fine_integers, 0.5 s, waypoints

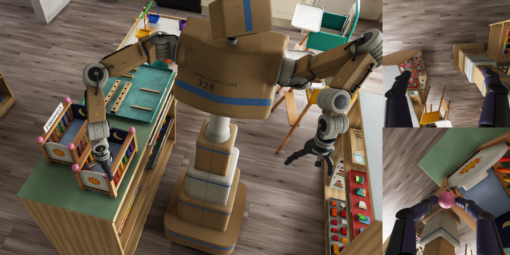R 408 -405 189, 0 0 -100, -67 -74 0, 29, tips 0 -22 147, 0 23 147. L 325 374 481, 0 0 -100, 0 -100 0, 126, tips 0 75 146, 0 -74 147. Base. Camera 1073 122 1439, -63 -15 -76, -28 96 4
40780,-40547,18912,29318,-11262,-11,2905,0,-2238,14681,0,2326,14682,32494,37414,48112,31414,7,-32,12610,0,7452,14603,0,-7406,14655,0,0,0

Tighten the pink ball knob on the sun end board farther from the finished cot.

40776,-40521,18857,22336,-22087,-37,1062,0,-447,13962,0,-225,13695,32477,37388,48121,31420,8,-13,12610,0,7452,14603,0,-7406,14655,16,3,0
